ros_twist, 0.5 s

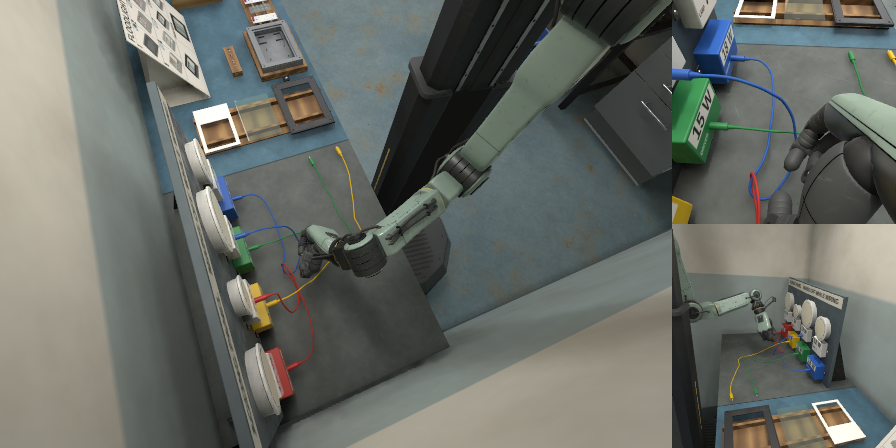R 196 -484 105, 19 -51 -84, -95 13 -29, 13, tips 22 34 129, 23 79 130, 8 52 89, -13 48 80. Base. Camera 430 -509 946, -35 15 -92, 24 97 7

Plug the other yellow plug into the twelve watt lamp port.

twist: {linear: {x: -0.224, y: 0.163, z: 0.035}, angular: {x: 0.05, y: 0.17, z: -0.79}}
gripper: {position: 0.013}
thumb: {thumb_x: 0.000, thumb_y: 0.000, thumb_z: 0.000}
index: {index_x: 0.000, index_y: 0.000, index_z: 0.000}
middle: {middle_x: 0.000, middle_y: 0.000, middle_z: 0.000}
ring: {ring_x: 0.000, ring_y: 0.000, ring_z: 0.000}
cmd_vel: {linear: {x: 0.000, y: 0.000}, angular: {z: 0.000}}
